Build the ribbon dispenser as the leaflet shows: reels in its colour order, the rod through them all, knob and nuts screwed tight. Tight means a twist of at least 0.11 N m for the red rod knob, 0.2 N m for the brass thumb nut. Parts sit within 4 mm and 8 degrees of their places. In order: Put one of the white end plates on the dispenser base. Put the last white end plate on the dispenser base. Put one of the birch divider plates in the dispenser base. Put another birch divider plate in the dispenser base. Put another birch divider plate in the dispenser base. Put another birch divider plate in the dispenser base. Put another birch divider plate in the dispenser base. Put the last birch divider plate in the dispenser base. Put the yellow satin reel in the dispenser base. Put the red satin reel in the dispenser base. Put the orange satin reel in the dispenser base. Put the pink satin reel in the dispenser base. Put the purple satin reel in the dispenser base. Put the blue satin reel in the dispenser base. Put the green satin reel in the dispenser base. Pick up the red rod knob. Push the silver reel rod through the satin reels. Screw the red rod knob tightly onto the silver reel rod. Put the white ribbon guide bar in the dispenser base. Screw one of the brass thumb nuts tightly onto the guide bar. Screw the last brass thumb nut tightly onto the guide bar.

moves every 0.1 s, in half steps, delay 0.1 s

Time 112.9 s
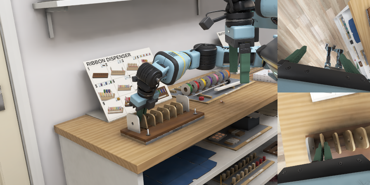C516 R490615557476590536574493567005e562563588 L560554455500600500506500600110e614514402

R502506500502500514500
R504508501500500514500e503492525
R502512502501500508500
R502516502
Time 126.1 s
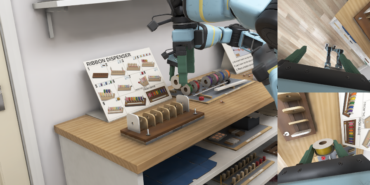C516 R533596614486598515434479572062e608551642 L528554464501600500531500595110e567514400

R450496408e428482454
R452496409
R452496409500502500500
R450496410
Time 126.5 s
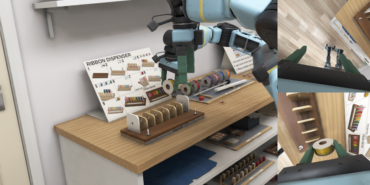C516 R522595594486598515434479572062e592547631 L528554464501600500531500595110e567514400

R451496415
R460496426500500502500
R468498439
R477498459
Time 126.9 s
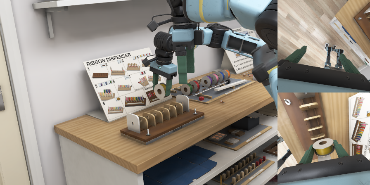C516 R513595578486598515435479573062e580546619 L528554464501600500531500595110e567514400

R487498474
R493498489
hold
hold
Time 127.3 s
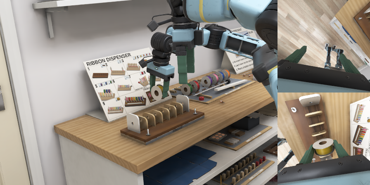C516 R511595574486598515434479573062e578546616 L528554464501600500531500595110e567514400

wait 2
R500508500
R500520502e500504502
R500538502502502500500e498510502
R500550502e495520503
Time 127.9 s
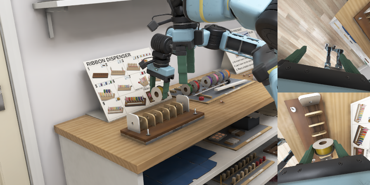C516 R511597575486598515434479573062e578547616 L528554464501600500531500595110e567514400

R500562500e494526503
R500566500
R500558500
R500542500
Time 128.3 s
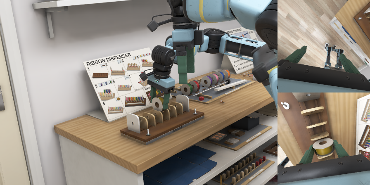C516 R511611575486598516435479573062e576554617 L528554464501600500531500595110e567514400

R500528500
R500520500
R500510500
hold
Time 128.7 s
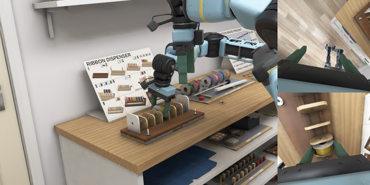C516 R511617575486598516435478573062e576556617 L528554464501600500531500595110e567514400

hold
R500500500500500498514
hold
hold
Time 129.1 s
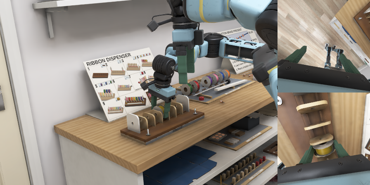C516 R511617575486598516435479573075e576556617 L528554464501600500531500595110e567514400

hold
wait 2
R500490500
R500476500
R500456500
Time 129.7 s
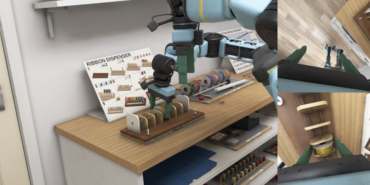C516 R511614575486598516435479573076e576555617 L528554464501600500531500595110e567514400

R502438502
R506424513
R516426530500500500504
R528452560
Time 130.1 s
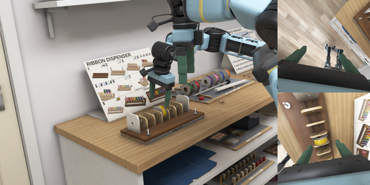C516 R512601577486598516435479573076e578550617 L528554464501600500531500595110e567514400

R541482584e560490563
R547498595
R547498595500498500500
R547496597
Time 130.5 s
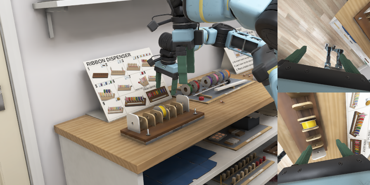C516 R521597595486598516435479573080e589547629 L528554465501600500531500595110e567514400

R547492595
R547492595
R547492595e573508540
R547494595e576510537
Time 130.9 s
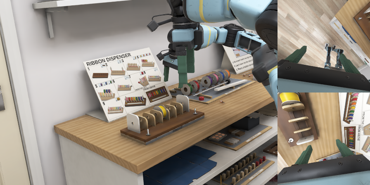C516 R531596616485598516434478572080e605551641 L528554464501600500531500595110e567514400

R547496595498498500500e572516532
R547498597e571520528
R545500595e564518521
R545504595e560516516
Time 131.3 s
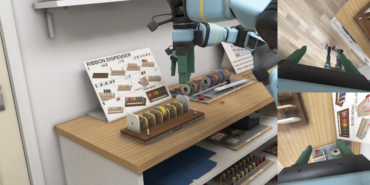C516 R543595639485598515434479572080e625555649 L528554464501600500531500595110e567514400

R547506595
R547510597
R545516595
R544522593
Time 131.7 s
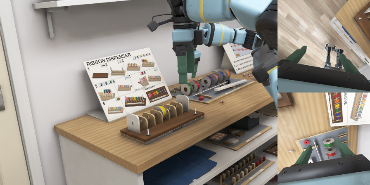C516 R553597660486598515434479572080e637559651 L528554464500600500531500595110e567514400

R544524591502498500500
R538526576
R530522561
R521518541500500500500
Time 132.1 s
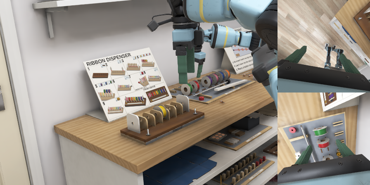C516 R561602677486598515433479571080e644563652 L528554464501600500531500595110e567514400

R513510526
R504504513
hold
hold
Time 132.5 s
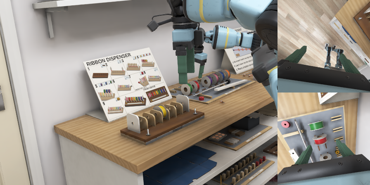C516 R563604680485598515433479571080e645564652 L528554464501600500531500595110e567514400

hold
hold
R502510498
R505522497
R507540495
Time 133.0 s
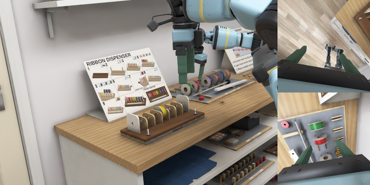C516 R563606680486598515433479571080e645565652 L528554464501600500531500595110e567514400

R505552495
R500558498e506506499
R495552503e500504500
R495540505e496504501
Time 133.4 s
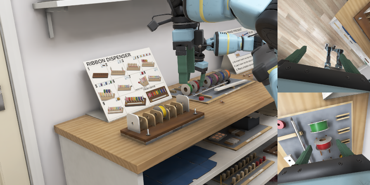C516 R563617680485598515433479571080e646566652 L528554464500600500531500595110e567513400

R497526504e496504501
R500512502e498502502
R500504500
hold
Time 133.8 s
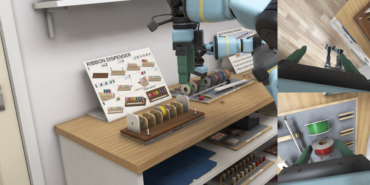C516 R563621680486598515433479571080e646567652 L528554464501600500531500595110e567514400

R500500500500500500470
hold
hold
hold
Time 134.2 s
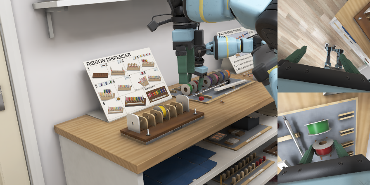C516 R563621680486598515433479571062e646567652 L528554464501600500531500595110e567514400

R500498500
R498488500
R498476500
R500454500
R500436500
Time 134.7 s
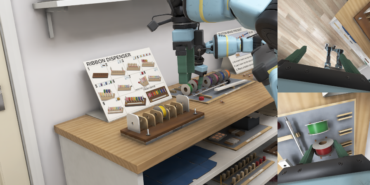C516 R563618680486598515433479571062e646566652 L528554464501600500531500595110e567514400

R500426500
R500428500
R500446500
R500468500
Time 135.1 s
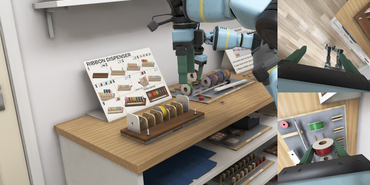C516 R563602680485598515433479571062e644563652 L528554464501600500531500595110e567514400

R500486500
hold
hold
R495500491
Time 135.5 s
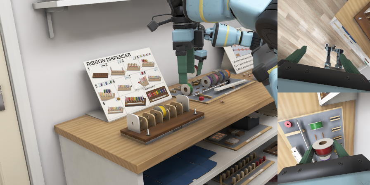C516 R563600680486598515433479571062e644563652 L528554464501600500531500595110e567514400

R489500480
R477498462e486488498
R469498445
R460496426
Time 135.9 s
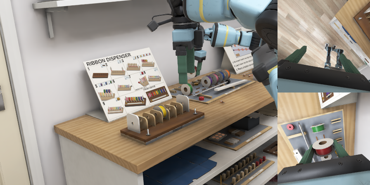C516 R560599674486598515433479571062e642561652 L528554464501600500531500595110e567514400

R452496413
R448494408
R446496406e449478491
R448498406
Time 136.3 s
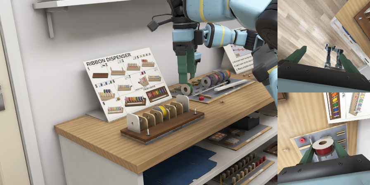C516 R551598658485598516433479571062e635559651 L528554464501600500531500595110e567514400

R448496406
R448496406
R446496406500502500500
R446496408e427476470
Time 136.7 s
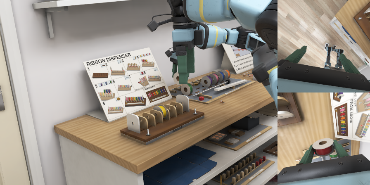C516 R537598635485598515433479571062e617554647 L528554464501600500531500595110e567514400

R446496408
R446494406
R448496406
R446496406
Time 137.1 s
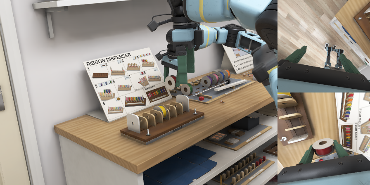C516 R527597617486598516434479572062e605551641 L528554464500600500531500595110e567514400

R446496406
R446496406500502500500e430486438
R446496406e431484430
R446496408e435488426
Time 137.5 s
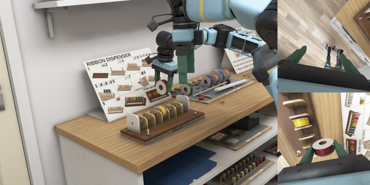C516 R515596597486598515434479572062e589548629 L528554464501600500531500595110e567514400

R448496408
R448494408
R448494410500500502500
R455496419
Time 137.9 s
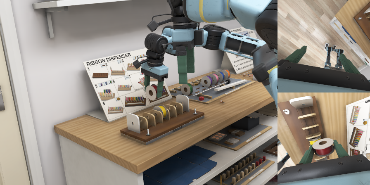C516 R502595574486598515434480572062e572547607 L528554464501600500531500595110e567514400

R465498435
R476498456
R483498473
R491500489
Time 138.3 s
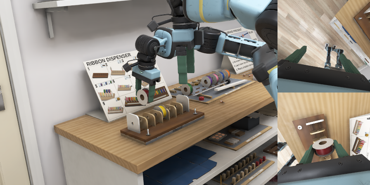C516 R496595561486598515434479573062e567547595 L528554464501600500531500595110e567514400

hold
hold
hold
hold
R500508500502502500500
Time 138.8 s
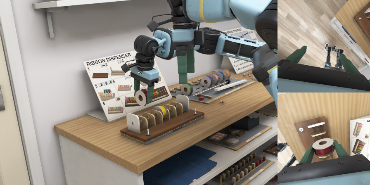C516 R495595561486598515434479573062e567548595 L528554464501600500531500595110e567514400

R500518500502502498500
R502536500
R502552500502500498500
R502566502
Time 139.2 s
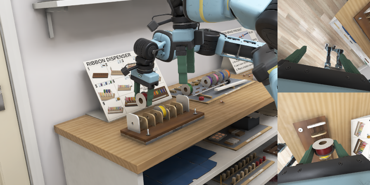C516 R495600560487598516435479573062e566551595 L528554464501600500531500595110e567514400

R500568500
R500558500
R500542500
R500528500
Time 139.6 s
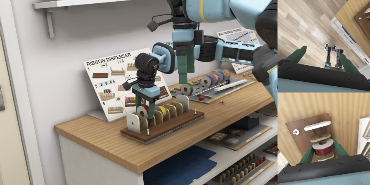C516 R495613561487598517435479573062e565557596 L528554464501600500531500595110e567514400

R500520500
R500512500
hold
hold
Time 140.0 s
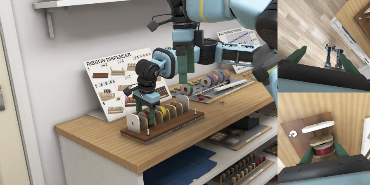C516 R495617561487598517435479573062e565559596 L528554464501600500531500595110e567514400

R500500500500500500514
hold
hold
hold
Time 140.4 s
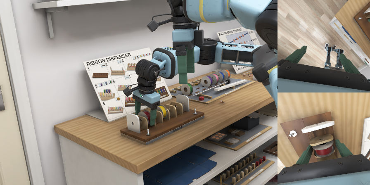C516 R495617561487598517435479573076e565559596 L528554464501600500531500595110e567514400

hold
hold
R500488500
R500474500
R500454498
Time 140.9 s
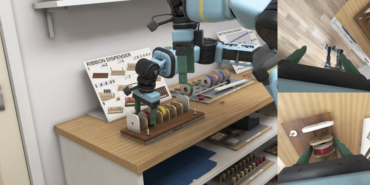C516 R495614561487598517435479573076e565557596 L528554464501600500531500595110e567514400

R502436502
R513424520
R529428540500500500504e527454540
R546456565
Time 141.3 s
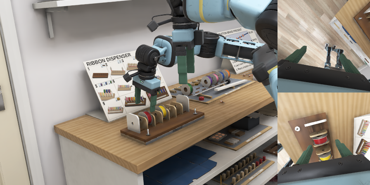C516 R498600565487598517435478573077e568549600 L528554464501600500531500595110e567514400

R559488583
R564502590
R566504592
R566504592498500498500
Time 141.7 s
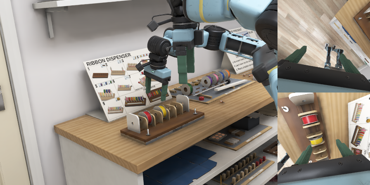C516 R510598581486598517435478573080e577547615 L528554465501600500531500595110e567514400

R566504592
R566504592e577506571
R564504590e580504564
R564504590500500500500e581512558
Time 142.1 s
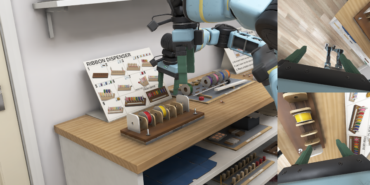C516 R524599601487598516435479573080e593549633 L528554464501600500531500595110e567514400

R564504590e587516554
R564504590e586518546
R564504590e587522540
R564506590e588524534
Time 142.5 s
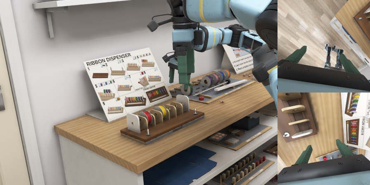C516 R540600623486598517435479573080e617554647 L528554464501600500531500595110e567514400

R564504592500498500500e589524528
R564504592e588526522
R564502590e583526515
R562502589e577526511
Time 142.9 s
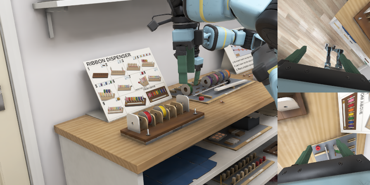C516 R554601643486598516434478572080e636559651 L528554464501600500531500595110e567514400

R562504589500500500500e574522504
R564504590
R564504592
R562502591500500500500
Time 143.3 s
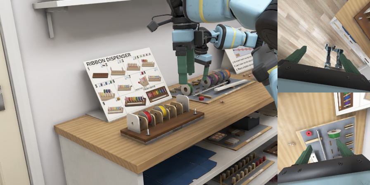C516 R568601662486598516434479572080e651564652 L528554464501600500531500595110e567514400

R564504592
R564504590
R564504590500500500500
R562502591
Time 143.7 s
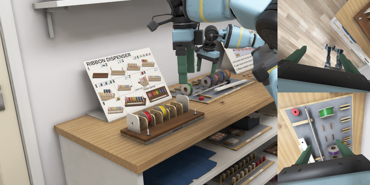C516 R582602682486598515434479572080e661568650 L528554464501600500531500595110e567514400

R562502591
R564504592
R564504592
R564504592502500500500
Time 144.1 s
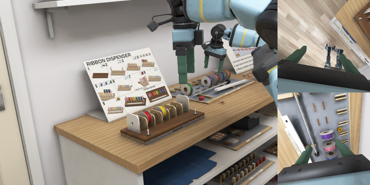C516 R596603702486598515434480572080e664569650 L528554464501600500531500595110e567514400

R562502591
R562502591
R560502589
R552502578502498500500
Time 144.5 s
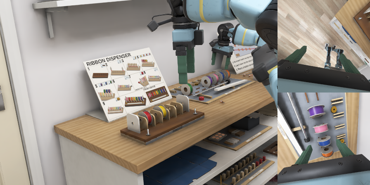C516 R609604719486598515433479572080e662569650 L528554464501600500531500595110e567514400

R542500564
R530500547
R516500528
R506500513e484488500
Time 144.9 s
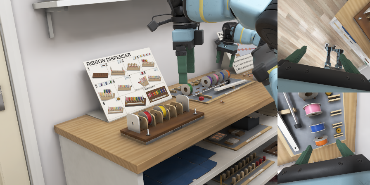C516 R618604731485598515433479571080e652565652 L528554464501600500531500595110e567514400

hold
hold
hold
hold
R500508498
